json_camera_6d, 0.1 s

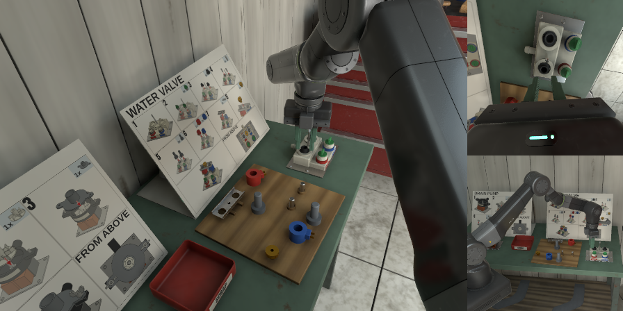R 189 -30 860, 7 78 62, 97 10 -24, 24. Camera 596, -7 -78 -62
{"arm": {"position": [0.189, -0.030, 0.860], "rotation": [0.251, -0.614, 0.749, 0.965, 0.104, -0.239], "gripper": 0.024}}

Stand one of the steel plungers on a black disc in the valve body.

{"arm": {"position": [0.178, 0.000, 0.816], "rotation": [0.251, -0.614, 0.749, 0.965, 0.103, -0.239], "gripper": 0.027}}
